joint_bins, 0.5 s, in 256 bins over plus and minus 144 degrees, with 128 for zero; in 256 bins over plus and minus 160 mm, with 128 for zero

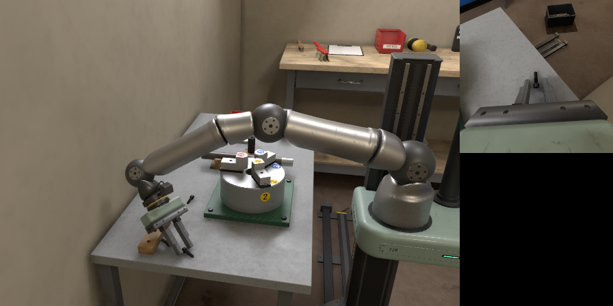R joints 84 69 14 49 16 95 41, 257 -556 17, 35 60 -72, 87 -50 0, 25. Torso joints 418. Base. Camera 1021 -273 677, -88 -18 -44, -20 98 0

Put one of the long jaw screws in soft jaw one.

128 128 128 128 128 128 128 0 128 128 128 128
